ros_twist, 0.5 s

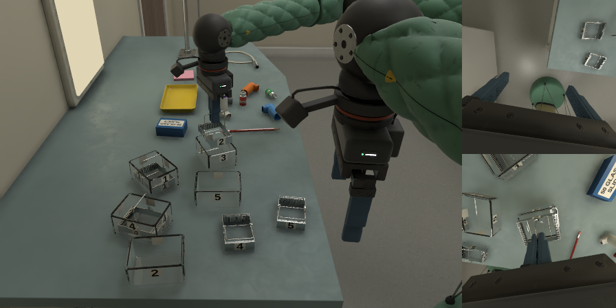R 881 -186 133, 0 0 -100, 51 -86 0, 1. L 640 276 280, 0 0 -100, 0 -100 0, 110. Camera 744 686 615, 9 -82 -56, -99 -11 0

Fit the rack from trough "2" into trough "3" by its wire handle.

right_twist: {linear: {x: 0.001, y: 0.001, z: -0.031}, angular: {x: 0.00, y: -0.01, z: -0.03}}
right_gripper: {position: 0.000}
left_twist: {linear: {x: 0.000, y: 0.001, z: 0.000}, angular: {x: 0.00, y: 0.00, z: 0.00}}
left_gripper: {position: 0.110}
